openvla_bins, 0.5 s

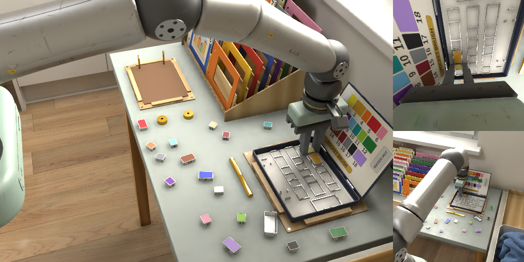R 245 36 1005, 2 74 67, -95 22 -21, 18. Base. Camera 726, 0 -74 -67

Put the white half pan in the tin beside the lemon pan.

127 121 121 128 128 128 52 128 128 128
